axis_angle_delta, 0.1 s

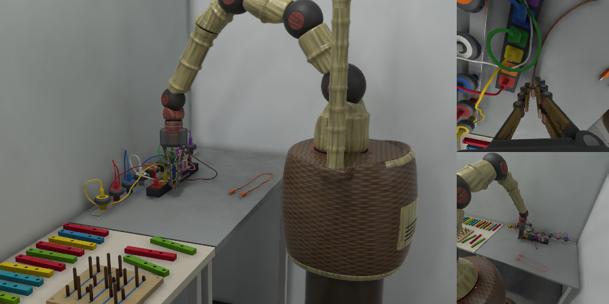R 602 73 54, -8 13 -99, -84 -55 0, 11. Base. Camera -613 1675 734, 51 -82 -28, -85 -53 0

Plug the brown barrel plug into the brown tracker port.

position: 0.5 -1.0 5.2; rotation: -0.76 -0.53 0.38 9.2; gripper: 0.0
base: 0.0 0.0 0.0
